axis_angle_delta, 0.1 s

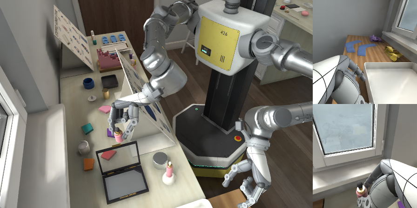R 800 166 1004, 54 24 -81, 47 -88 5, 9, tips 16 33 134, 16 67 135, 7 49 68, -11 47 60. L 641 499 908, 63 -18 -75, -27 -96 0, 35, tips 13 -15 134, 16 -86 135, 7 -47 80, -11 -44 71. Base. Camera 1007 582 1558, -47 -55 -69, -76 66 0

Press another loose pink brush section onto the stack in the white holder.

right position: -2.7 4.7 -1.1; rotation: 0.22 -0.39 0.90 3.3; gripper: 0.0; thumb: 0.5 4.0 -2.0; index: 0.8 -4.0 -2.2; middle: 0.0 -0.1 0.0; ring: 0.0 -0.1 0.0
left position: 0.0 0.0 0.0; gripper: 3.4; thumb: 0.0 0.0 0.0; middle: 0.0 0.0 0.0; ring: 0.0 0.0 -0.1
base: 0.0 0.0 0.0
